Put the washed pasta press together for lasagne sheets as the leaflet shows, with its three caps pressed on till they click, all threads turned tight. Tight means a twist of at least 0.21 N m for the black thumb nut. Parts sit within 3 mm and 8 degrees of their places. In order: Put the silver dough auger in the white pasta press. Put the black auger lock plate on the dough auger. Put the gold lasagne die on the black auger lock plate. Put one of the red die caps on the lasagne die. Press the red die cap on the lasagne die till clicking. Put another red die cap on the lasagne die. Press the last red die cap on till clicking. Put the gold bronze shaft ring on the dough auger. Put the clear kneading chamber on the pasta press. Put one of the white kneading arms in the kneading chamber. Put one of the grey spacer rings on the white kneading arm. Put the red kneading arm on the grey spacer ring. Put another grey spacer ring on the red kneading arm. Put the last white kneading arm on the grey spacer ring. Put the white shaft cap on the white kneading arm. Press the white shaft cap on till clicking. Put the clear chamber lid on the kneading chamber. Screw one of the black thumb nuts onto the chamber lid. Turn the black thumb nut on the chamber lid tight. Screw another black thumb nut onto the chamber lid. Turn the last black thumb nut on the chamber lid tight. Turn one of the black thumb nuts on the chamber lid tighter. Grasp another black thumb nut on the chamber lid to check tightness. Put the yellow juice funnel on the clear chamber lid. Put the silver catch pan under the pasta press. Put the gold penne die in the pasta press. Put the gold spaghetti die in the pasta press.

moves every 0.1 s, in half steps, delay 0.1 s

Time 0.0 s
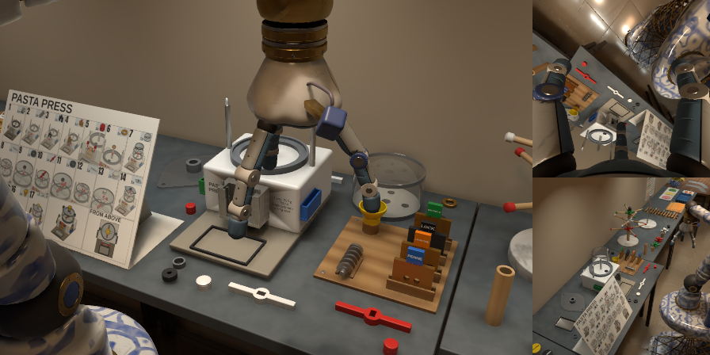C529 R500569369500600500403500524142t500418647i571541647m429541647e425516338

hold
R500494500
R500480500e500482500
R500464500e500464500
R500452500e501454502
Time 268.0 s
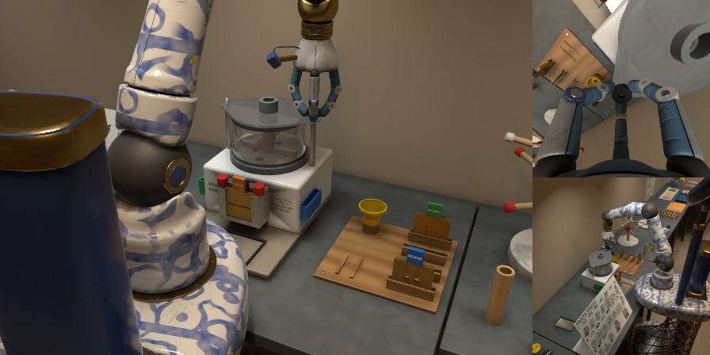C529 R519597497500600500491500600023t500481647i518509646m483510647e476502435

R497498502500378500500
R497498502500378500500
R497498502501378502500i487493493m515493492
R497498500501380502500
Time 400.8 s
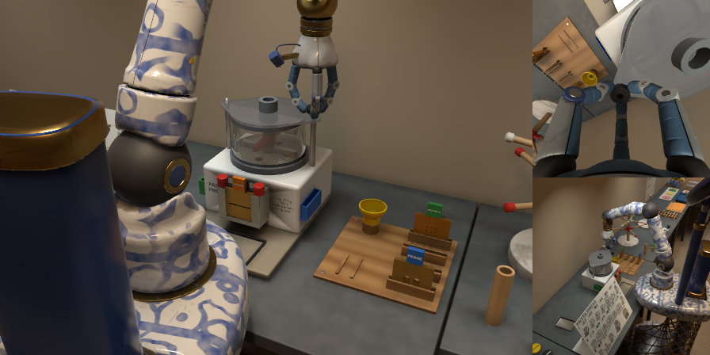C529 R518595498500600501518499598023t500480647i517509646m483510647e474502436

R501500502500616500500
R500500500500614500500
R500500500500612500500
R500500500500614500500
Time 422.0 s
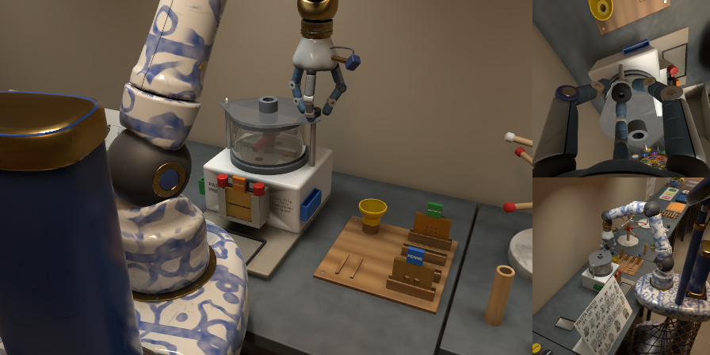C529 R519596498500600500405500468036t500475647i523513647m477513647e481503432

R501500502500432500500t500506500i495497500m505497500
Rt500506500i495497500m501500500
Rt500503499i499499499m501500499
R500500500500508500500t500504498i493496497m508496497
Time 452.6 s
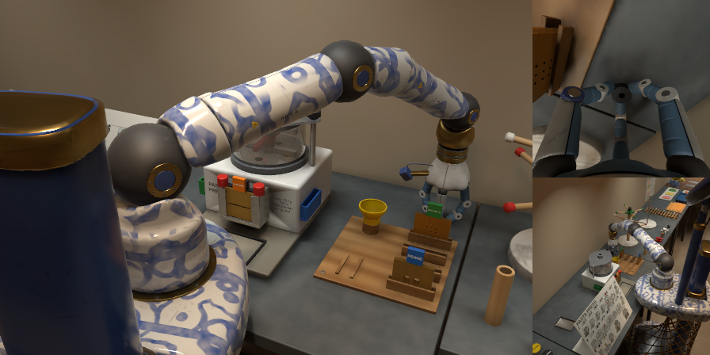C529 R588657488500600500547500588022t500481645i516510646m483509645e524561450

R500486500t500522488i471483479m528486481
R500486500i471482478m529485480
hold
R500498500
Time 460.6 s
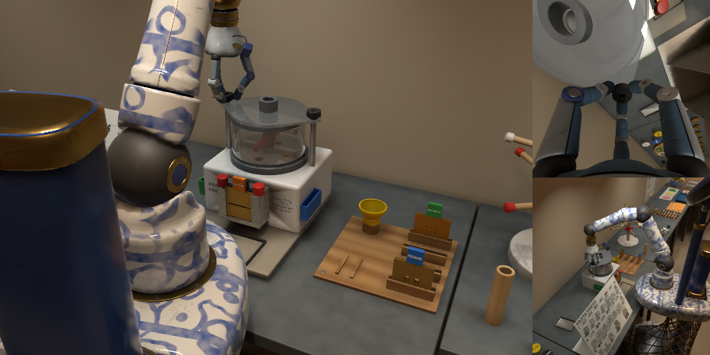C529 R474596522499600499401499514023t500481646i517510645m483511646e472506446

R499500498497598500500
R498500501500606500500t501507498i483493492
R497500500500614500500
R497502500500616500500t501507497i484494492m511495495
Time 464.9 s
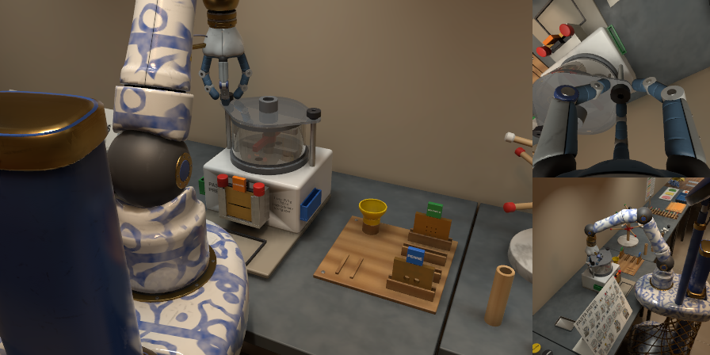C529 R473596522500600500479500598037t500473646i523513646m478513646e466505446

R502498499500386500500
R502500499500386500500
R503500500501386502500
R500500500501384502500
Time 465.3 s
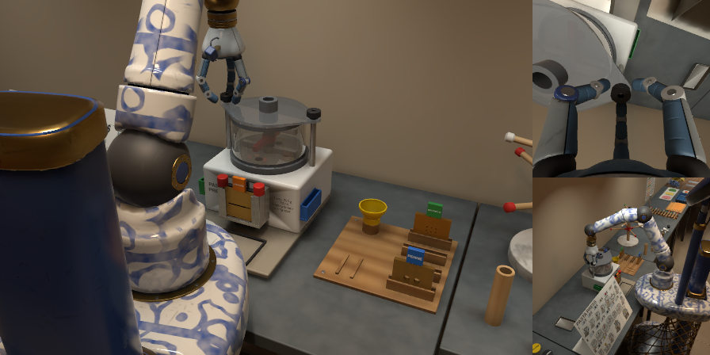C529 R473596522500600500413500550037t500473646i523513646m478513646e470505445

R500500500500386500500e527506499
R500500500500386500500
R503498500500386500500
R502498499500386500500
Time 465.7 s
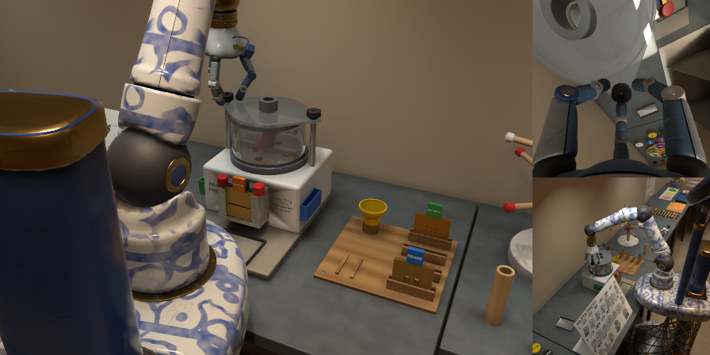C529 R473596522500600500402500480037t500473646i523513646m478513646e474506445

R500500500500386500500
R501500502500386500500t500502500i498499500m502499500
R501500502500386500500t500504500i496498500m504498500
R500500500500394500500
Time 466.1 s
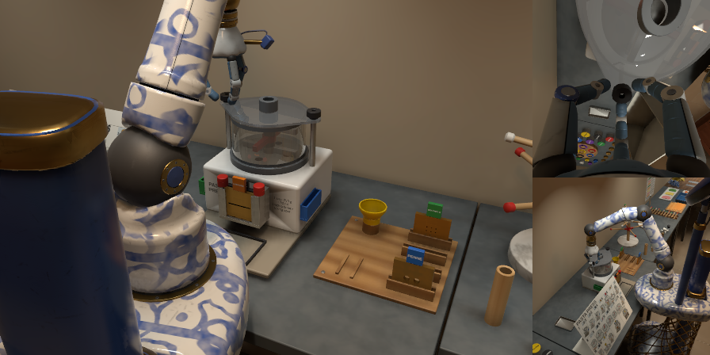C529 R474596522500600500448500414035t500475646i522513646m478513646e479507445

R502500499500432500500t500504500i496498500m504498500
R502500499500474500500t500504500i496498500m499500500
Rt500504501
R500500500500508500500t500504500i501500500
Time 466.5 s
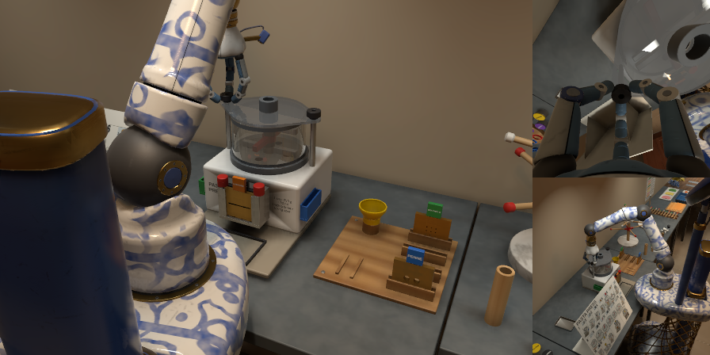C529 R474596522501600500487500401027t500480647i518511647m479512647e482509445

R500500500500548500500t500501499i498498499m504498499
R500500500500588500500t500504497i492495496m510495496
R499500498500610500500t500508496i487493494m513493494
R499500498500614500500t500510496i485493493m513492494
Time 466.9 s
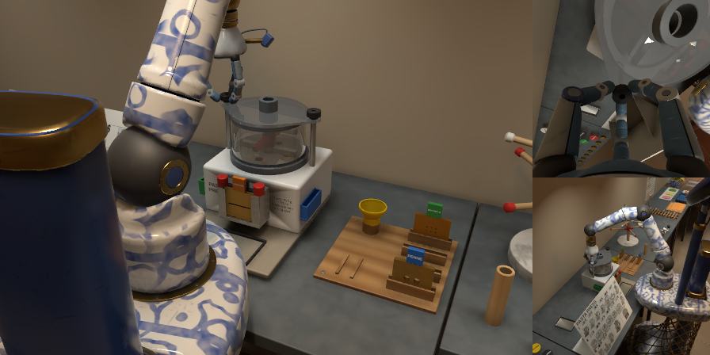C529 R474596522500600500448500415025t500481646i518509646m481511646e480508445

R499500498500616500500m512493495
R499498498500614500500m511493495
R497498500500614500500
R497500500500616500500
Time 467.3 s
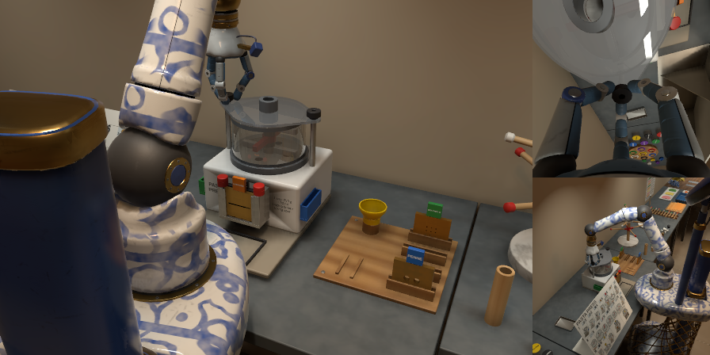C529 R474596522500600500402500481023t500481646i517509646m482510646e475506445

R498500501500614500500
R497500502500614500500
R497500502499614498500
R497500502500614500500
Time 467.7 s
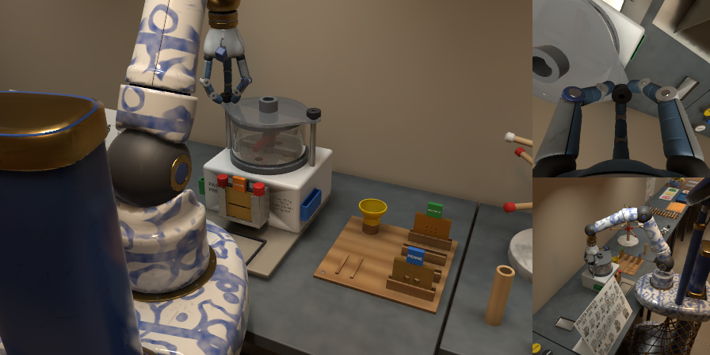C529 R473596521500600500427500568023t500481646i517508646m482509646e469505445

R497500502500614500500
R500500503500616500500i486496494
R498500504500614500500
R500500503500614500500
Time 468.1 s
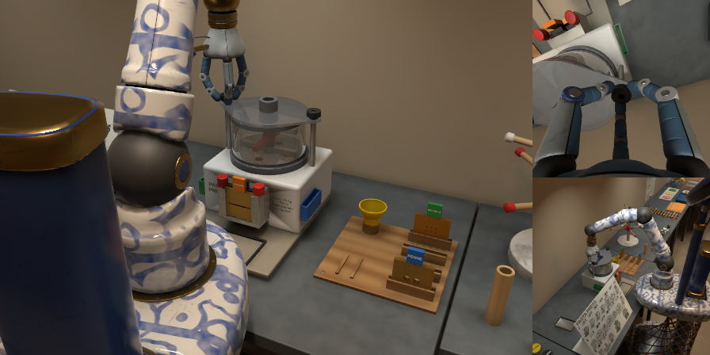C529 R473596522500600500491500600023t500480646i517508646m482509646e466505446

R500500503500612500500
R500500503500616500500
R500500503500614500500t500511495i487495494m512495495
R501500504499614498500
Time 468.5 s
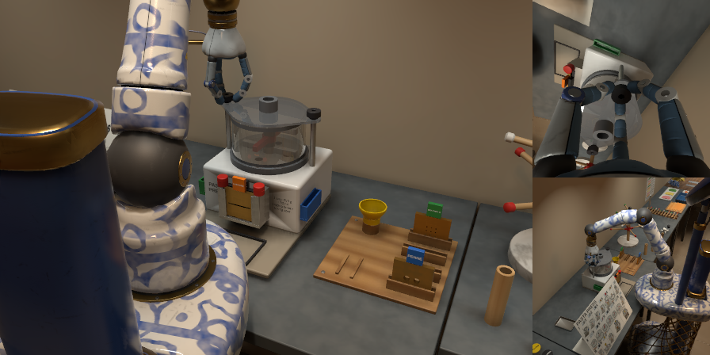C529 R473596522500600500574500567023t500481646i516509646m481509646e462504446

R502500503499614498500
R501500502500616500500
R501500502500614500500
R503500500499614498500
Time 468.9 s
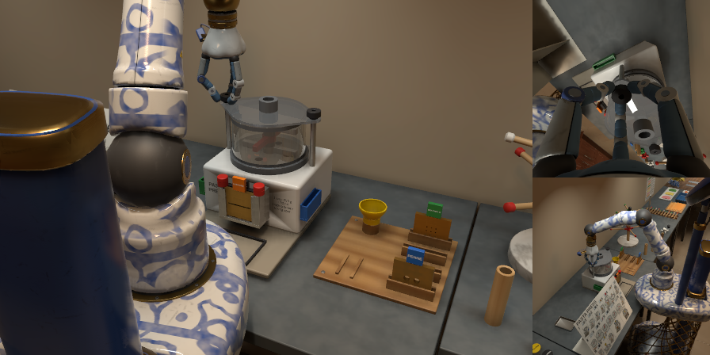C529 R473596522500600500600500501023t500481646i516509646m481510646e459505447

R503500500499614498500
R503500500500616500500
R503500500500614500500
R502500499499606498500
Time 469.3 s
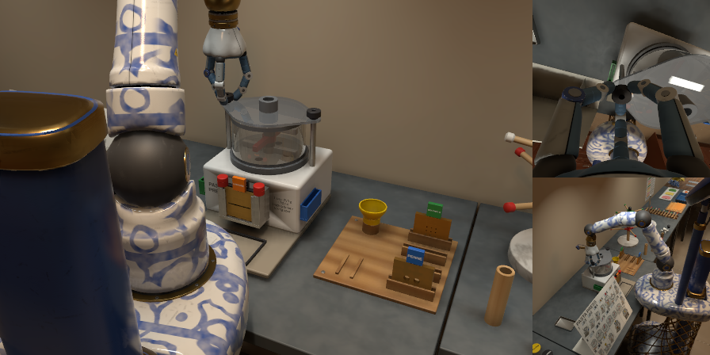C529 R473596522499600500568500427023t500481646i516509646m481510646e456505448

R502500499499568498500
R502500499500526500500i487493494m512494494e503500498
Rt501508496i489494495m510495495
R500500500500500500500t501507497i492496496m508496496
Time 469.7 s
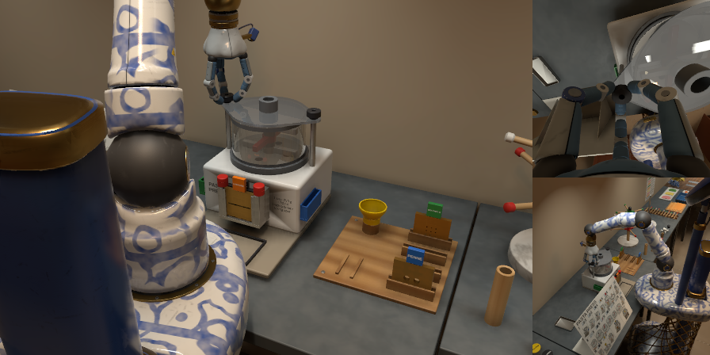C529 R474596522500600500533500406023t500481646i517509646m481510646e454505448

Rt501507497i491496496
Rt501507497m508496497
Rt500505498i493497497m506497498
Rt500502499i498499499m502499499
Rt500499500i501500500m499500500
Rt500499500i501501500m499501500
R502500499500492500500t500498500i501501500m499501500
R500500500500454500500t500498500i502501500m498501500
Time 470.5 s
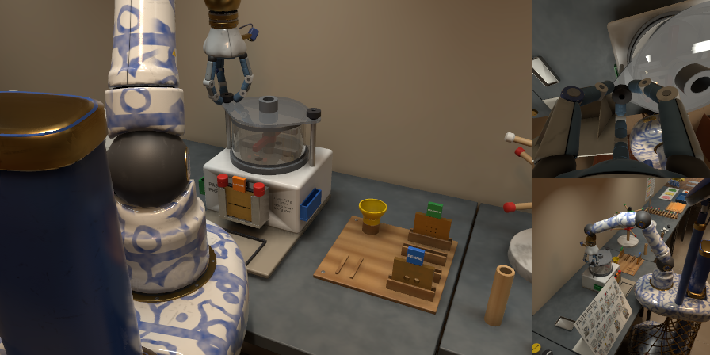C529 R474596522500600500534500406027t500479646i519510646m479511646e454505448

R500498500500412500500t500496500i503502500m497502500
R498498501500390500500t500497500
R500500500501386502500t500497500i502501500m499501500
R500500500501386502500i502501500
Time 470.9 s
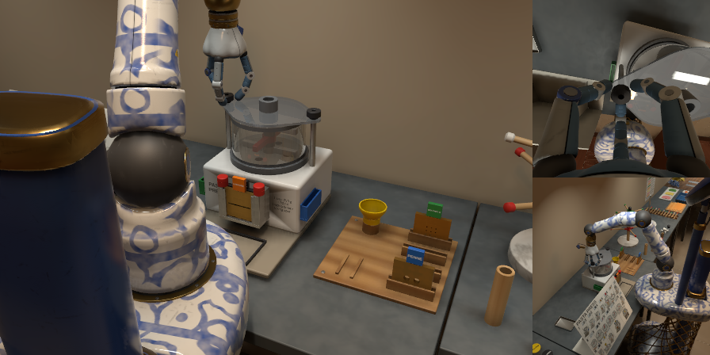C529 R473596522500600500582500443034t500476646i521512646m477513646e457505448

R499498498501386502500
R497498500500386500500t500499500
R499500498500386500500
R500500500501386502500
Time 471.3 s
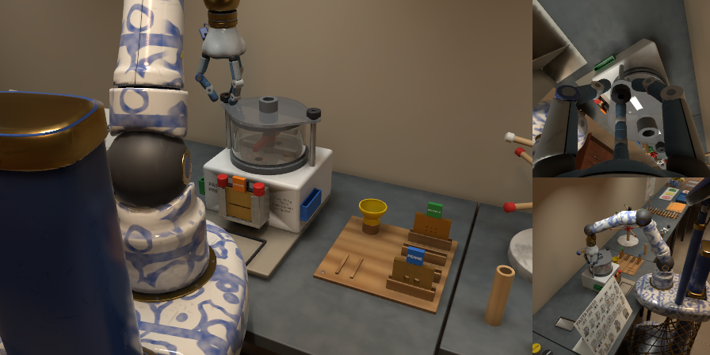C529 R473596522500600500597500522036t500474646i523513646m477513646e460505447

R500500500501384502500
R500500500500386500500
R499500498500388500500
R500500500500386500500
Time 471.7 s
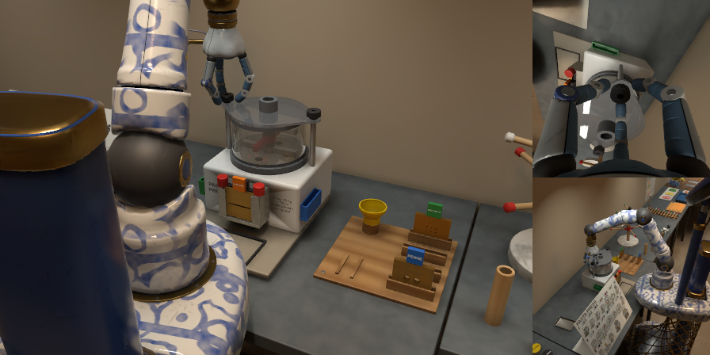C529 R473596522500600500558500582037t500474646i523513646m477513646e463505446

R502498499501386502500
R502498499500384500500
R502500499500386500500
R500500500500386500500
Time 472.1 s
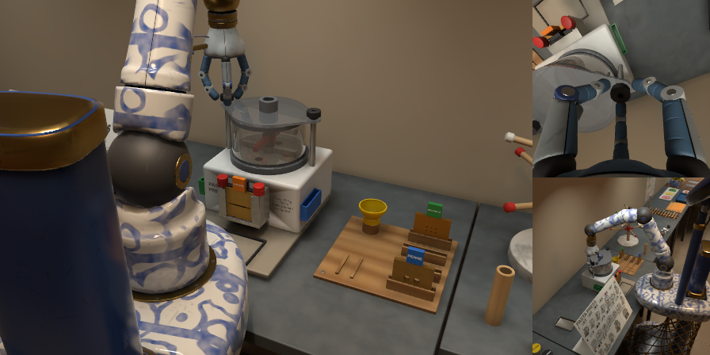C529 R473596522500600500478500598037t500474646i523513646m477513646e466505446

R500500500500386500500
R502498499500388500500e526504498
R500500500498386501500
R503500500498384501500
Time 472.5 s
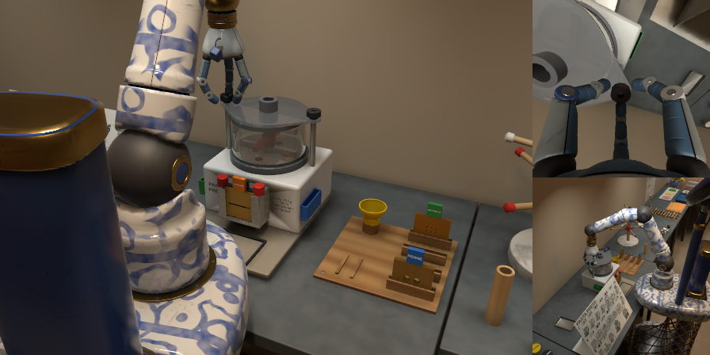C529 R473596522500600500409500541037t500474646i523513646m477513646e472506445

R500500500501386502500
R500498500501386502500
R502500499500386500500
R503500500500386500500
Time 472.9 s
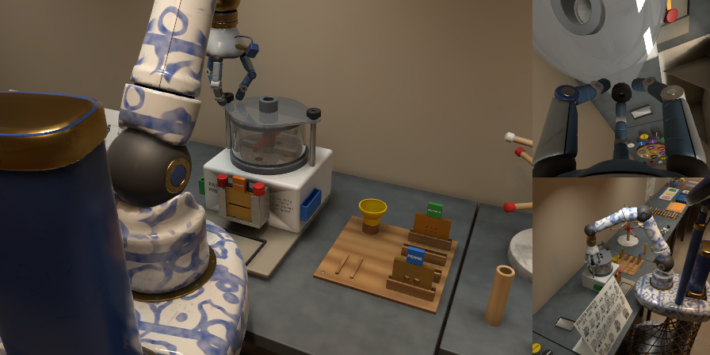C529 R473596522500600500405500470037t500474646i523513646m477513646e475506445

R500500500500386500500t500502500i498499500m502499500
R500500500501386502500t500504500i496498500m504498500
R500500500501394502500m504498500
R500500500500434500500t500504500i496498500m504498500
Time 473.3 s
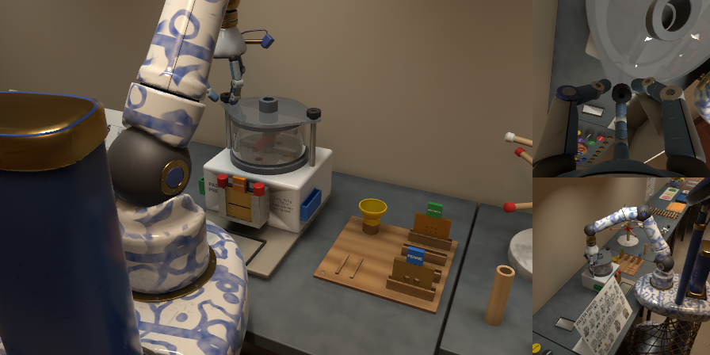C529 R474596522500600500458500409033t500476646i521512646m478512646e480508445

R502500499500474500500t500504500i496498500m500501500
Rt500504500i496498500m500501500
R500500500500508500500t500504501i501500500
R500500500500546500500t500501499i497498498m505498498
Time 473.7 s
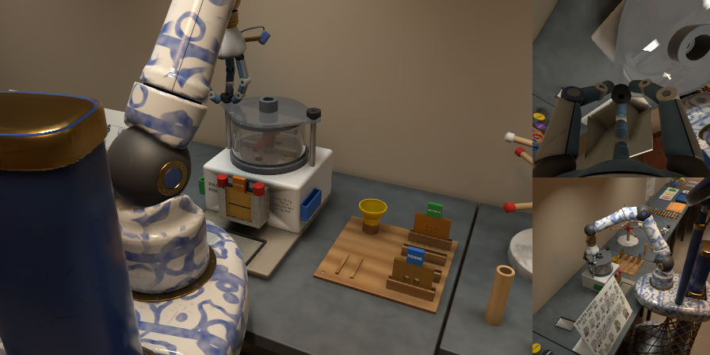C529 R474596522500600500487500401027t500480646i518510647m479512647e482509445

R500500500500588500500t500505497i491495496m510494496
R499500498500610500500t500509495i485492493m514491493
R499498498499614498500m513490494
R498498501499616498500t500509496m512491494
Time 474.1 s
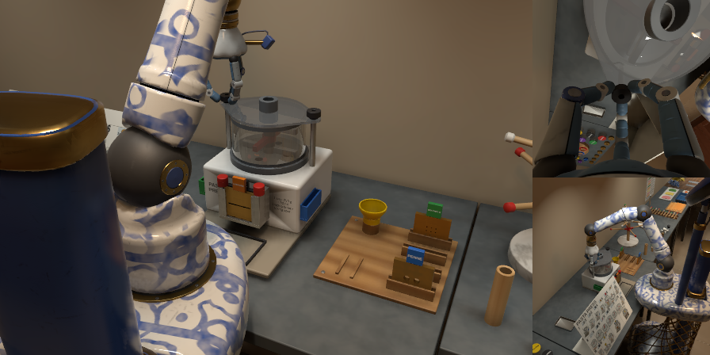C529 R474596522500600500439500421024t500481646i517509646m482512646e478507445

R498498501500616500500
R498498501500614500500i486494493
R498500501500614500500m511491494
R498500501499614498500
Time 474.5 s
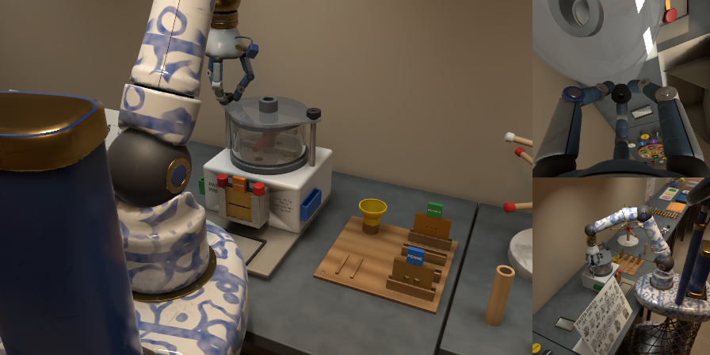C529 R473596522499600500400500502024t500481646i518509646m482511646e472506445

R498498501499614498500
R500498503500614500500
R498500501500614500500
R498500501500614500500
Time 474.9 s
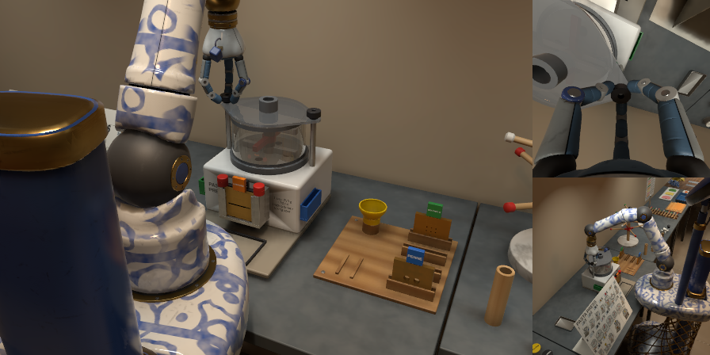C529 R473596522500600500434500575024t500480646i517508646m482511646e468505446

R500498503499616498500
R500498503499616498500
R501500502500614500500
R501500502500616500500t500511495i487495494m511492495
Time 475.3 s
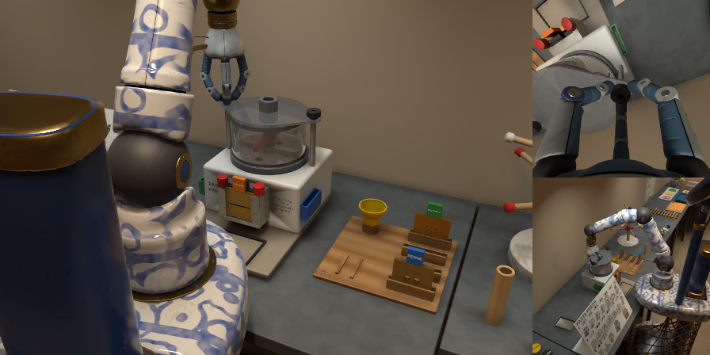C529 R473596522500600500511500599024t500480646i517508646m482510646e464505446

R500500500500616500500
R500500500499614498500
R500500500499614498500
R501500502500614500500
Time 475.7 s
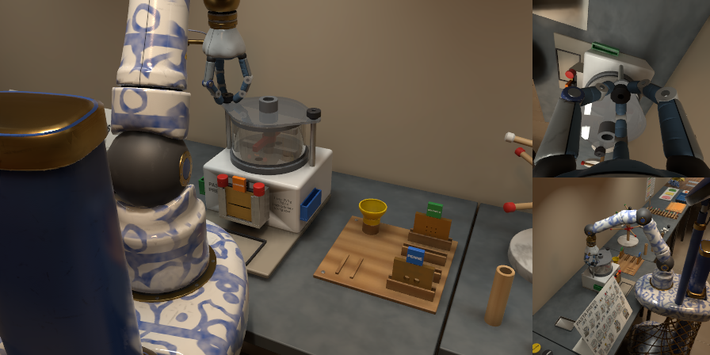C529 R473596522500600500574500567024t500481646i516509646m481510646e461505447

R500500500500614500500
R500500500500614500500
R500500500499614498500
R500500500499614498500i489493495m512491494
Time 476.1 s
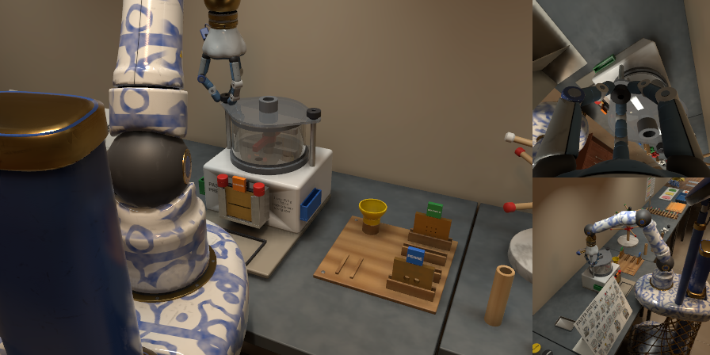C529 R473596522500600500600500490024t500481646i516509646m481511646e458505448

R500500500500616500500
R500500500500616500500
R500500500499606498500
R500500500499568498500e496500501
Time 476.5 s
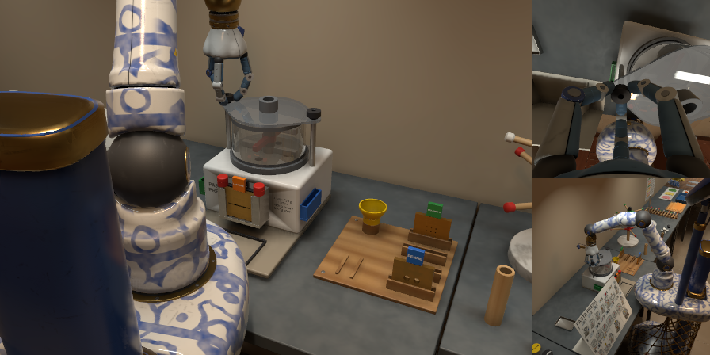C529 R474596522500600500560500420024t500481646i517509646m481511646e455505448

hold
hold
Rt500507497i492495496m507493496
Rt500505498i494496497m505494497
Rt500502499i498499499m502498499
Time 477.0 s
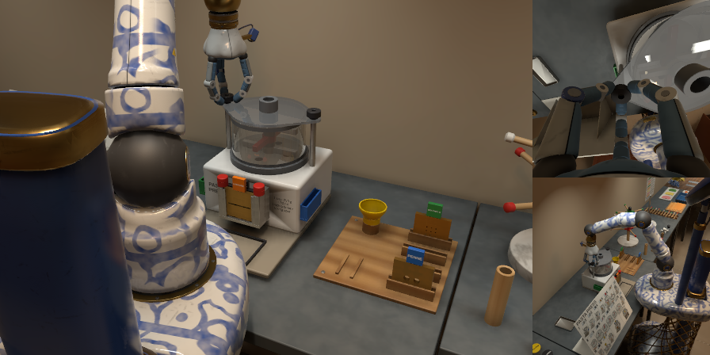C529 R474596522500600500534500406025t500481646i517509646m481511646e454505448

Rt500499500i500501500m500501500
Rt500499500i501501500m499501500
R498500501500494500500t500498500i501501500m499501500
R500500500500454500500t500498500i502501500m498501500
R500500500501412502500t500497500i503501500m497501500
R500500500501390502500m498501500
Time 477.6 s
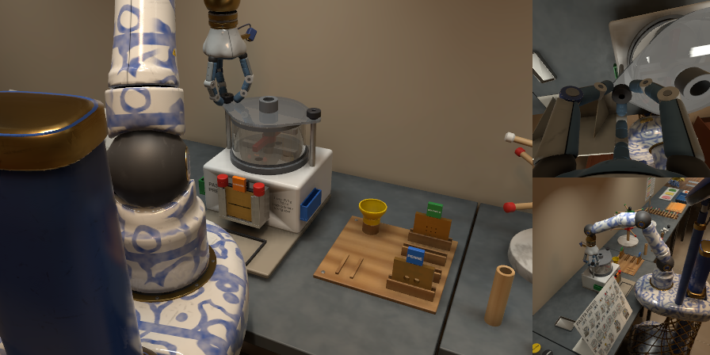C529 R474596522500600500553499415030t500478646i520511647m479513647e455505448

R500498500501386502500t500498500i503501500m499500500
R498498501500386500500i502501500
R500500500500384500500t500499500
R499500498501386502500t500499500i501501500
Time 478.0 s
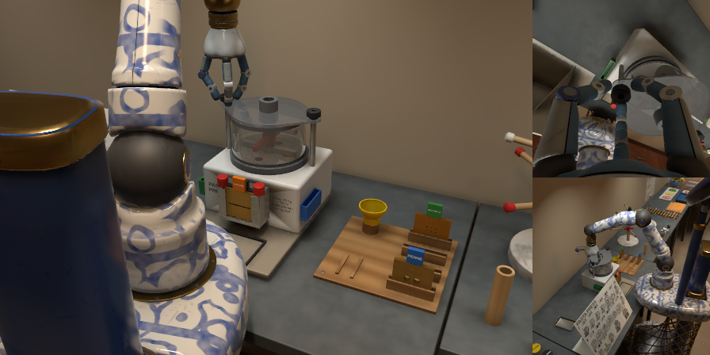C529 R473596522500600500596500471035t500476646i522512647m478513647e458505448

R499500498501386502500t500499500
R500500500501386502500
R500500500500386500500t500499500
R500500500500386500500
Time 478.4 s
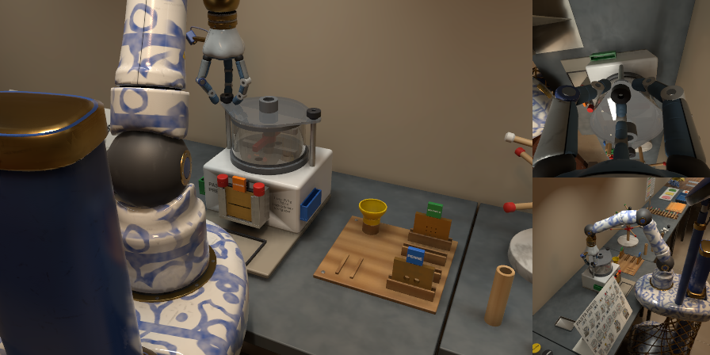C529 R473597522500600500580500560036t500474646i523513647m477513647e462505447

R499498498500386500500
R499500498501386502500
R500500500501384502500
R502500499500386500500
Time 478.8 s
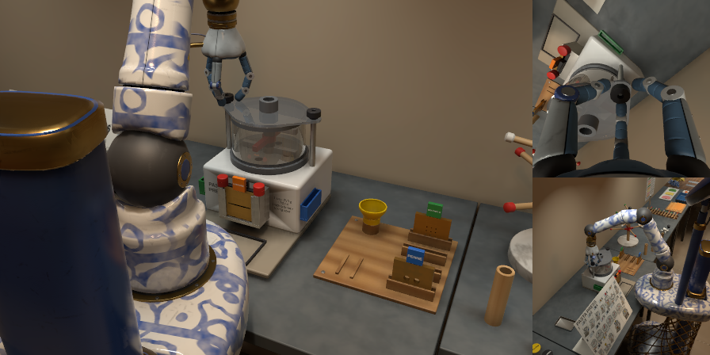C529 R473596522500600500520500598037t500474646i523513647m477513647e464505446

R502500499500386500500
R502500499500386500500m499500500
R500498500500386500500
R500498500500386500500
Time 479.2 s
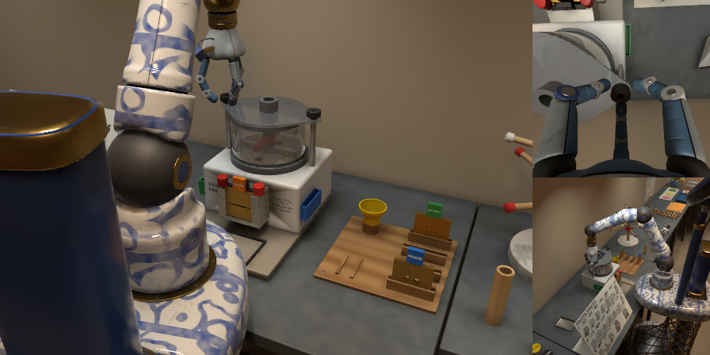C529 R473597522500600500433500574037t500474646i523513647m477513647e469505445

R500500500500386500500
R503500500500386500500e529506498
R503500500500386500500
R503500500501386502500
